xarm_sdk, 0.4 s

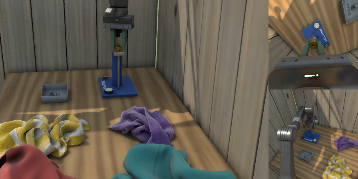R 717 115 193, 0 0 -100, -91 41 0, 29. Base. Camera 549 -1298 575, 15 92 -37, 99 -16 2
arm.set_servo_cartesian([717.0, 115.5, 193.4, 179.9, 0.0, -114.0])
arm.set_gripper_position(224)
base.move(0.0, 0.0, 0.0)

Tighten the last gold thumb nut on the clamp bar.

arm.set_servo_cartesian([715.9, 115.3, 193.5, 179.9, 0.0, -130.4])
arm.set_gripper_position(340)
base.move(-0.1, -0.1, 0.0)
